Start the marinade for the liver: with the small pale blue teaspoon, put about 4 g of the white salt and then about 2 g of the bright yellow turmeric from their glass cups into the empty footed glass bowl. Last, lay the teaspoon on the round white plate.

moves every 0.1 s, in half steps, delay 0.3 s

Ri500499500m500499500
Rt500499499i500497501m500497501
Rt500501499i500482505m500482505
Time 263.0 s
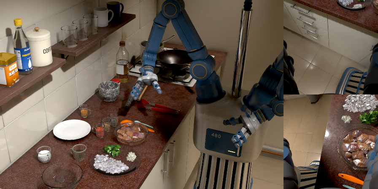C527 R509734703494555416409532527115t500428616i515570617m485570617e540633737 L598732613415553494490496599114t500572616i515429617m485429617e668634640

Rt500502500i500482505m500482505
Rt500505501i500491504m500491504
Rt500509502i500486503m500486503
Rt500509501i500485502m500485502
Rt500509501i500482502m500482502
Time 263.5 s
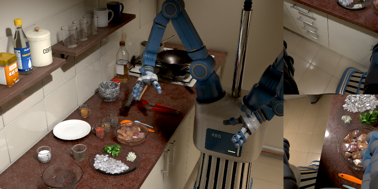C527 R509734703494555417409532527104t500430616i515556622m485556622e540633737 L598732613415553494490496599114t500572616i515429617m485429617e668634640

Rt500509500i500484501m500484501
Rt500510499i500485500m500485500
Rt500510499i500485499m500485499
Ri500485498m500485498
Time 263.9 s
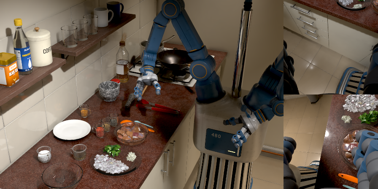C527 R509734703494555417409532527079t500440617i515541624m485541624e540633737 L598732613415553494490496599114t500572616i515429617m485429617e668634640

Ri500486497m500486497
Ri500486497m500486497
R500496500i500487497m500487497 L500496500
R500488500i500488497m500488497e500488500 L500488500e500488500
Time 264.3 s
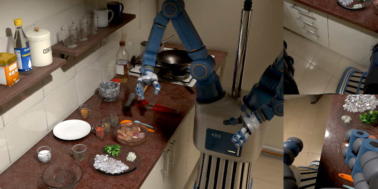C527 R509734703494555417409532527056t500449616i515528624m485528624e540633737 L598732613415553494490496599114t500572616i515429617m485429617e668634640

R500476500i500488496m500488496e498476501 L500476500e499476498
R501466502i500487494m500487494e497466503 L500466500e497464497
R501458502i500487494m500487494e500458500 L501458502e501458502
R500448500i500487493m500487493e507452496 L501448502e505454509
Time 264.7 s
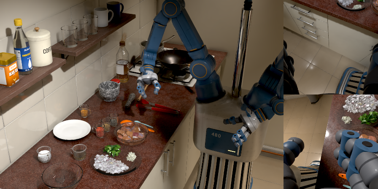C527 R509731703494555417409532527040t500450616i515513620m485513620e541630737 L598729613415553494490496599114t500572616i515429617m485429617e668631641

R500450500i500488493m500488493e507454496 L500450500e505454509
R500456500i500488492m500488492e503458497 L500456500e503458503
R500458500i500491493m500491493e500460500 L500458500e500460500
R500458500e500458500 L500458500e500458500
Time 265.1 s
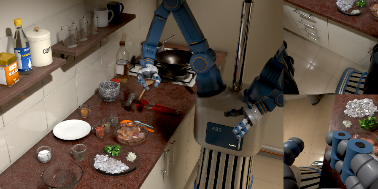C527 R509722703494555417409532527028t500450616i515501615m485501615e541623736 L598720613415553494490496599114t500572616i515429617m485429617e669624642

R500458500e500458500 L500458500e500458500
R500460500e498460501 L500460500e499460498
R501460502i500499499m500499499e498460501 L500460500e499460498
R500458500e500460500 L500458500e500460500
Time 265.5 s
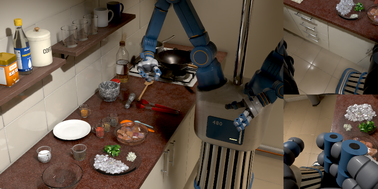C527 R509712703494555417409532527019t500450616i515491608m485491608e542613736 L598710613415553494490496599114t500572616i515429617m485429617e669614642

R500458500e500460500 L500458500e500458500
R500460500e498460501 L501460502e500460500
R500462500e497460500 L501462502e499460498
R500460500e499460498 L500460500e499460498
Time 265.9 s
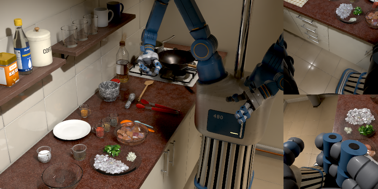C527 R509703703494555417409532527018t500450616i515490607m485490607e542604736 L598701613415553494490496599114t500572616i515429617m485429617e669605642

R500458500e500458500 L500458500e500460500
R501460502e498460501 L500460500e502460499
R501462502e498460501 L500462500e500460497
R500466500e493464504 L500466500e495464494
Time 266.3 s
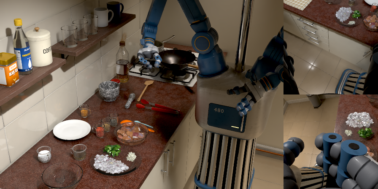C527 R509695703494555417409532527018t500450616i515490607m485490607e542596736 L598693613415553494490496599114t500572616i515429617m485429617e669597642

R500476500e490472506 L500476500e494470490
R498488501e493486504 L500488500e496484493
hold
hold
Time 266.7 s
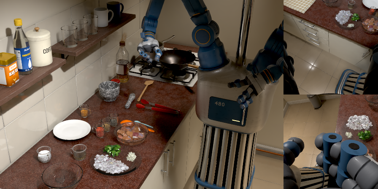C527 R509686703494555417409532527018t500450616i515490607m485490607e540586737 L598685613415553494490496599114t500572616i515429617m485429617e668586640

L501498502
hold
R500500500
R504508502503496500500
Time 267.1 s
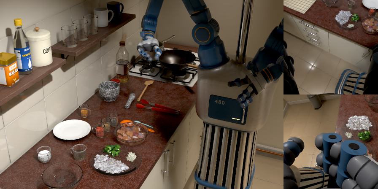C527 R509686703494555417409532527018t500450616i515490607m485490607e540585737 L598684613415553494490496599114t500572616i515429617m485429617e668586640

R510518502507492499500
R518532503513484497500
R528548505519476494500
R529556509523474496500
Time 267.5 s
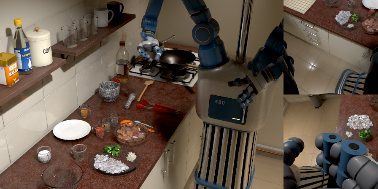C527 R509687703496556417409532526018t500450616i515490607m485490607e540586737 L598684613415553494490496599114t500572616i515429617m485429617e668586640

R526558512524472497500
R526556514523470499500
R523554517523472501500
R518554521522472504500
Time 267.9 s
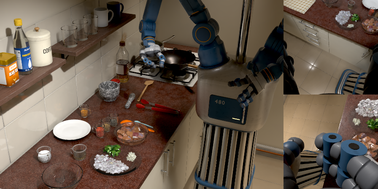C527 R515698705511567427406531515018t500450616i515490607m485490607e535588738 L598684613415553494490496599114t500572616i515429617m485429617e668586640

R514552525524472506500
R508550527522472507500
R504550529522470510500
R501550528521470511500
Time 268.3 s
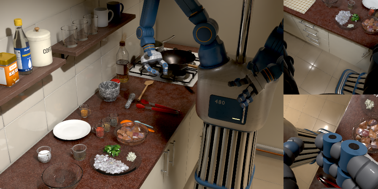C527 R520712709525580445404528497018t500450616i515490607m485490607e528594738 L598684613415553494490496599114t500572616i515429617m485429617e668586640

R497548530520472514500
R491546529517472517500
R488546529516472518500
R483546529514474519500
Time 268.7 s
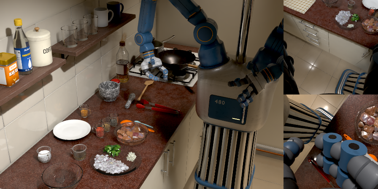C527 R520721715528588462404523481018t500450616i515490607m485490607e523598737 L598684613415553494490496599114t500572616i515429617m485429617e668586640

R478544527513474521500
R476542524511472522500
R475542520510472523500
R475542517507474526500
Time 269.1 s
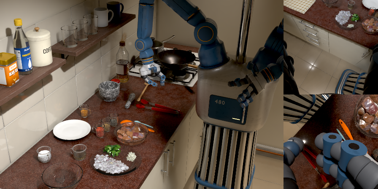C527 R516733721520596479408511462018t500450616i515490607m485490607e517604736 L598684613415553494490496599114t500572616i515429617m485429617e668586640

R475542517504474526500
R475542514501476526500
R474540510498476528500
R478540506495476528500
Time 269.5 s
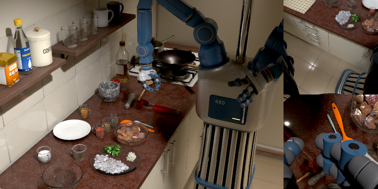C527 R511741725507599486416499446018t500450616i515490607m485490607e513610738 L598684612415553494490495599114t500572616i515429617m485429617e668586640

R483540502493476528500
R489538499488478526500
R496536498486480526500
R506536498483480526500
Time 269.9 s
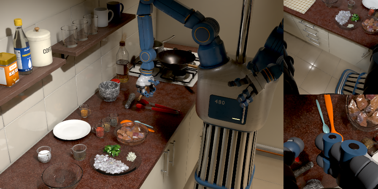C527 R506750726490598484429482431018t500450616i515490607m485490607e511620750 L598684613415553494490496599114t500572616i515429617m485429617e668586640

R516536497479482524500
R529534496474484522500
R539530495472486519500e583586595
R546526497472488517500e588572582
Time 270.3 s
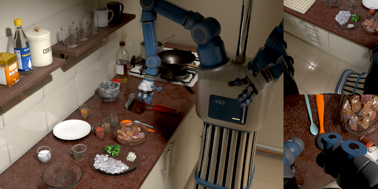C527 R506760726474591468448459425018t500450616i515490607m485490607e518639773 L598684613415553494490495599114t500572616i515429617m485429617e668586640

R545520500475492514500e569556554
R545516500477494510500e537538526
R541514498480494507500e518528511
R533510498484494503500e510522505
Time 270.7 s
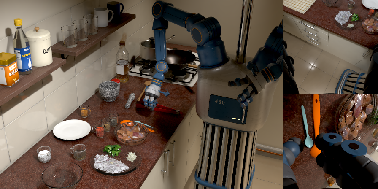C527 R514765725467580450460440431018t500450616i515490607m485490607e531652787 L598684613415553494490496599114t500572616i515429617m485429617e668586640

R518506500490496501500e505512503
Re501502502
hold
R500498500
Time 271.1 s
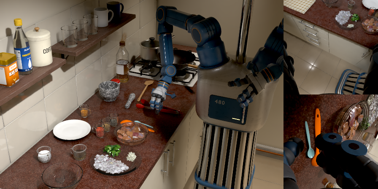C527 R521768725466571439465430438018t500450616i515490607m485490607e537659791 L598684613415553494490495599114t500572616i515429617m485429617e668586640

R497500500
R487502501e478496487
R472506498e456498472
R449512500e440494459
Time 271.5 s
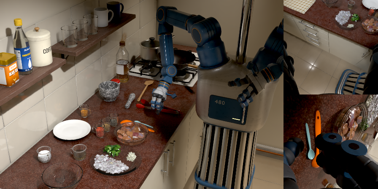C527 R522768726466571438465429439018t500450616i515490607m485490607e537659791 L598684613415553494490496599114t500572616i515429617m485429617e668586641

R428516500e434498449
R415518500501502502500e425496436
R412520500e435504438 Le501502502
R428526500
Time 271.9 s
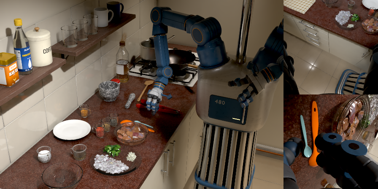C527 R513770725466571438465429438018t500450616i515490607m485490607e529658786 L598684613415553494490496599114t500572616i515429617m485429617e668586640

R450534501
R474534501
R493530501
R500524500
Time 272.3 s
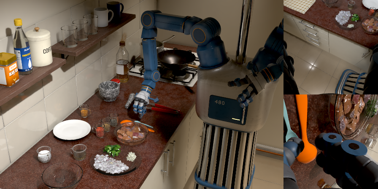C527 R497775725465571438465429438018t500450616i515490607m485490607e517660774 L598684613415553494490496599114t500572616i515429617m485429617e669586641

R500518500
hold
hold
Rt500498500
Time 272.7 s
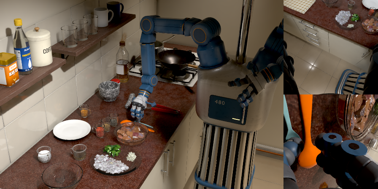C527 R494781725465571438465429439018t500450616i515490607m485490607e516666772 L598684613415553494490496599114t500572616i515429617m485429617e668586641

Rt500496499
R504502499t500495499
R513506494t500494499
R525508489t500493499
R541508477499500498500t500491500
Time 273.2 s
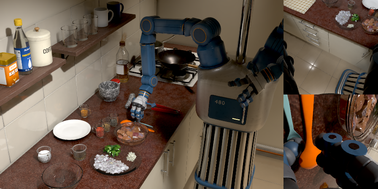C527 R494782725465571439465429438016t500452616i515490607m485490607e516667772 L598684613415553494490496599114t500572616i515429617m485429617e668586641

R555506468t500489500
R560506466t500487501
R562508464t500486501
R566508463t500486500e514532507
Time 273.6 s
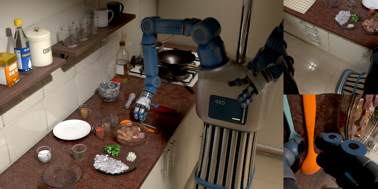C527 R500782722465571439466429438015t500453615i515490607m485490607e516668773 L598684613415553494490496599114t500572616i515429617m485429617e668586641

R566510463t500484499
R565510462t500483498
R565510462t500482496
R565512462t500482495
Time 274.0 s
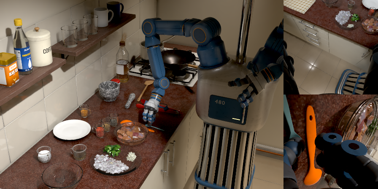C527 R514781714465571439466430438016t500452617i515490607m485490607e518672774 L598684613415553494490496599114t500572616i515429617m485429617e668586640

R563512463t500483495
R553512469t500484495
R538512477
R521512487t500488499
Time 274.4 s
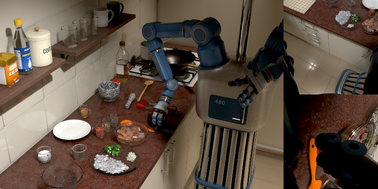C527 R524781708465571440466430437018t500450616i515490607m485490607e518676773 L598684613415553494490496599114t500572616i515429617m485429617e668586640

R510508494t500491501
R506500498t500497504
R507490496t500502505e512500514
R521480497492500507500t500505505
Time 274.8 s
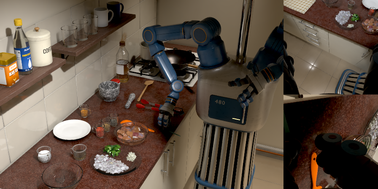C527 R531781705465572440466430437021t500447614i515490607m485490607e519680772 L599684613415553494490496599114t500572616i515429617m485429617e668586640

R538474498486500515500t500508502
R554482501483500520500t500504499e536540516
R564492500481498524500t500501497e535558504
R568500496481498527500e537572494
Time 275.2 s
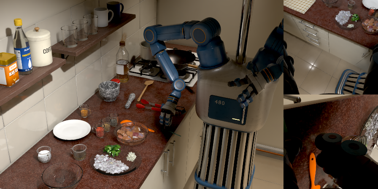C527 R534778704463569437468427439019t500449619i515490607m485490607e521680774 L598684613415553494490496599114t500572616i515429617m485429617e668586641

R567506497481498524500e543574491
R554522501486498518500t500499499
R535536504492498512500
R518536503495500507500
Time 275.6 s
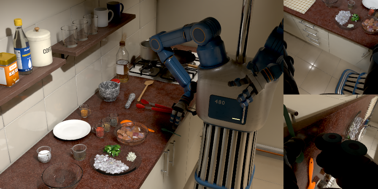C527 R549777704452550428484414451017t500451616i515490607m485490607e531696775 L598684613415553494490495599114t500572616i515429617m485429617e668586640

R507528502497500503500
R501516502
hold
hold
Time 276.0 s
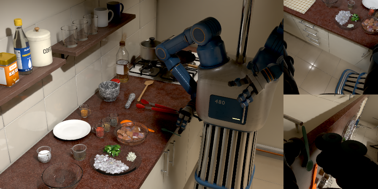C527 R554784705450543425490411456017t500451616i515490607m485490607e537703774 L598684613415553494490496599114t500572616i515429617m485429617e668586640

hold
R496506498500498500500
R489512494500494500500
R486516491500494497500
R486518491502494499500
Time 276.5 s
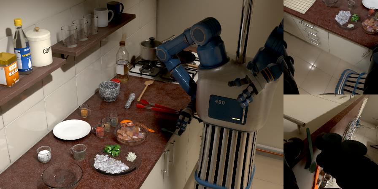C527 R555785705450543425490411456017t500451616i515490607m485490607e538705774 L598684613415553494490496599114t500572616i515429617m485429617e668586640

R489516491500496500500
R492512491
R496508495
hold
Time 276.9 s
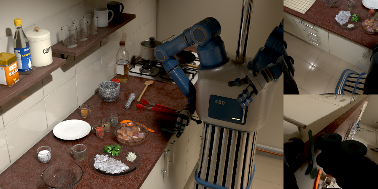C527 R552789703454543423492411455017t500451616i515490607m485490607e535706770 L598684613415553494490496599114t500572616i515429617m485429617e668586640

hold
hold
Rt500509500
Rt500503503
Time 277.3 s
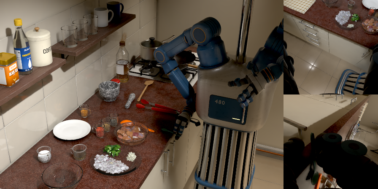C527 R551790702454543423492411455017t500451616i515490607m485490607e535706770 L598684613415553494490496599114t500572616i515429617m485429617e668586640

Rt500503502
Rt500504502
Rt500505502
Rt500506501
Rt500506501
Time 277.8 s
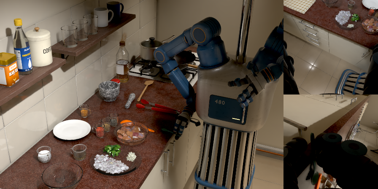C527 R551790702454543423492411455013t500454618i515490607m485490607e535706770 L598684613415553494490496599114t500572616i515429617m485429617e668586640

Rt500508500
Rt500508500
Rt500508500
Rt500508500
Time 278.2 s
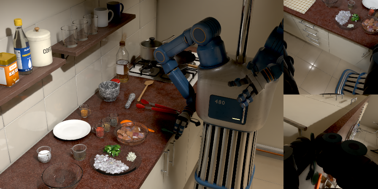C527 R551790702454543423492411455006t500462619i515490607m485490607e535706770 L598684613415553494490496599114t500572616i515429617m485429617e668586640

Rt500508499
Rt500508499
Rt500509498
Rt500510497
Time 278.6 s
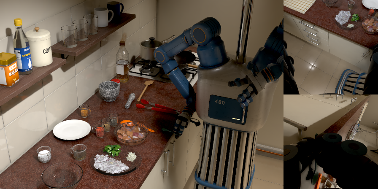C527 R551790702454543423492411455000t500469619i515490607m485490607e535706770 L598684613415553494490496599114t500572616i515429617m485429617e668586640

Rt500511496i500498499m500499499
Rt500511495m500498498
Ri500497497m500497497
Ri500496496m500496497
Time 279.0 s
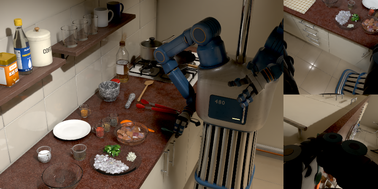C527 R551790702454543423492411455000t500474619i515491607m485491607e535706770 L598684613415553494490496599114t500572616i515429617m485429617e668586640

R498490501
R495476504
R486458502
R472440498499502498500
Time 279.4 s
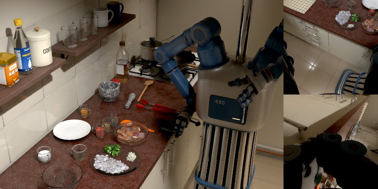C527 R551790702454543423492411455000t500474618i515490607m485490607e535706770 L598684613415553494490496599114t500572616i515429617m485429617e668586640

R454426493495502497500
R437418489495504497500
R425422481492506497500e456424504
R418430473489510494500
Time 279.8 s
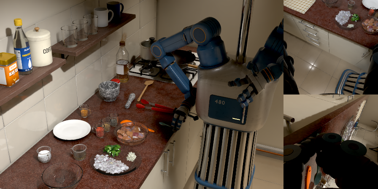C527 R545777701454543423490411456000t500474618i515490607m485490607e528696772 L598684613415553494490496599114t500572616i515429617m485429617e668586640

R413440467486512491500
R409450463484514490500
R406462457482514489500
R404472454481516487500
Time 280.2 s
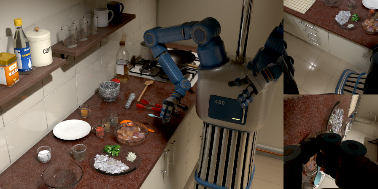C527 R530763697451541423484409462000t500474618i515490607m485490607e520683772 L598684613415553494490496599114t500572616i515429617m485429617e668586640

R401478451481518487500
R401482454480518486500
R401482454480518486500e483492478
R401484454480518486500e486500478
